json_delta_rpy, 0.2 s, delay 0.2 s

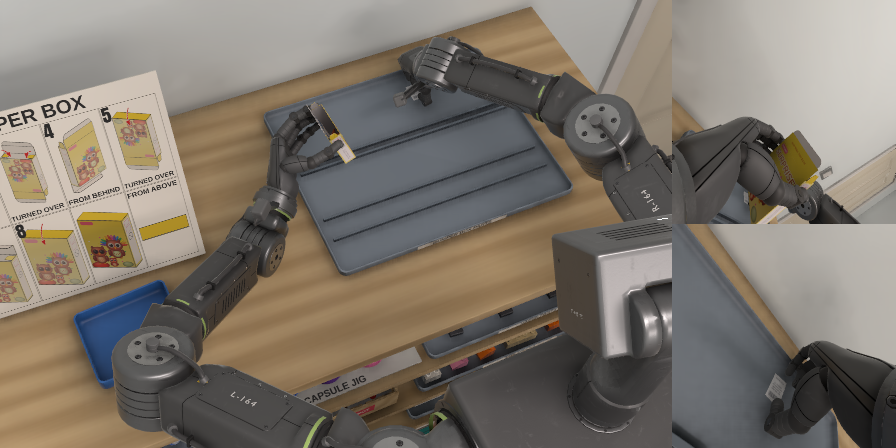R 743 -182 11, 2 -21 -98, 100 0 2, 20, tips 14 16 91, 14 62 92, 5 37 62, -8 33 56, -18 33 50. L 601 60 183, 5 -93 36, -100 -7 -4, 56, tips 13 -6 105, 18 -74 106, 3 -74 105, -10 -74 103, -23 -71 92. Base. Camera -112 394 1182, 47 -24 -85, -40 -91 3

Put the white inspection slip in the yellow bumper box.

{"right": {"position": {"x": 0.0, "y": -0.2, "z": -0.8}}, "left": {"grip": 0.50}}
